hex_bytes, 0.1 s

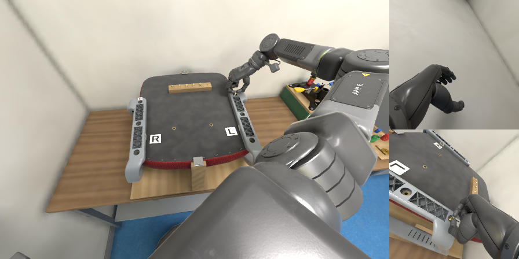R 186 434 579, 0 100 0, -100 0 -4, 0, tips 18 35 106, 19 56 108, 6 44 64, -10 42 57, -22 41 52. L -513 356 66, -59 29 75, 37 93 -6, 60, tips 15 -9 124, 21 -84 125, 4 -84 125, -13 -85 121, -28 -87 109. Base. Head -43 50. Camera 709, 0 77 64, 100 0 0

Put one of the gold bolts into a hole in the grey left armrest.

800800820800800800FFC8008008008008008008008008008008008008008008008008008008008008005FE800800800800800800800800800800800800800800800800800800800800
